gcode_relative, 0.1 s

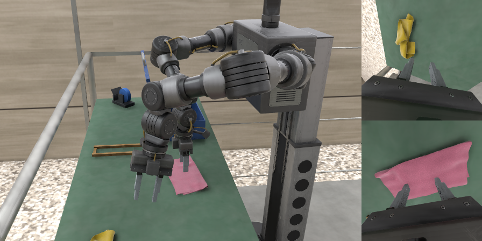R 382 73 46, 0 0 -100, 2 100 0, 65. L 561 442 183, 23 20 -95, -97 6 -22, 40. Base. Camera 615 1271 786, -16 -90 -41, -98 18 0

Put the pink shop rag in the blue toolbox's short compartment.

T1 G91 G1 X-1.2 Y0.8 Z-3.6 A-0.1 B0.1 C1.1 S65.2
T2 G91 G1 X3.6 Y5.9 Z0.4 A0.6 B-0.5 C-0.2 S39.7
